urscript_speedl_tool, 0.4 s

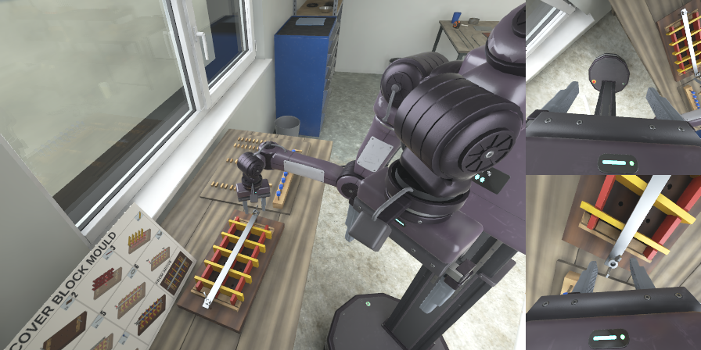R -69 757 667, -1 100 0, -98 -1 -19, 52. L 146 334 191, 0 100 0, -55 0 84, 110. Base. Camera 854, -4 66 75, 100 5 0

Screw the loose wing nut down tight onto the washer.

speedl(in_tool([0.001, -0.001, -0.001, 0.01, 0.00, -2.01]), a=5) # right
rq_move(135) # right
speedl(in_tool([0.000, 0.000, 0.000, 0.00, 0.00, 0.00]), a=5) # left
rq_move(0) # left
set_base([0.000, 0.000, 0.000])
